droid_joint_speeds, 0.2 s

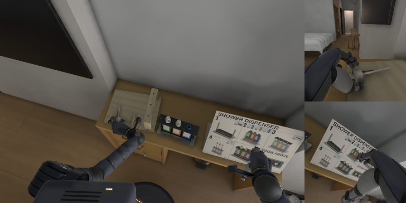R joints 81 92 -86 133 -121 60 -130, 430 -350 1143, 0 0 -100, 100 0 0, 96, tips 15 -12 123, 21 106 124, 4 106 125, -13 107 122, -28 104 102. L joints 5 3 -19 69 -67 -90 150, 468 348 845, 51 55 -66, 38 -84 -39, 41, tips 15 -19 125, 23 -75 126, 7 -75 125, -10 -40 66, -22 -39 59. Torso joints 862. Base. Camera 157 -108 1995, 40 24 -89, 42 -90 -6

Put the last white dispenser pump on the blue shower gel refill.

[0.00, -0.01, 0.00, -0.01, 0.00, 0.01, 0.00, 0.00, 0.000, 0.000, 0.000, 0.000, 0.000, 0.000, 0.000, 0.000, 0.000, 0.000, 0.000, 0.000, 0.000, 0.000, 0.000, 0.03, 0.00, 0.01, -0.07, 0.01, 0.02, 0.03, 0.57, 0.000, 0.000, 0.000, 0.000, 0.000, 0.000, 0.000, 0.000, 0.000, 0.000, 0.000, 0.000, 0.000, 0.000, 0.000, 0.000, 0.000, 0.000, 0.00]
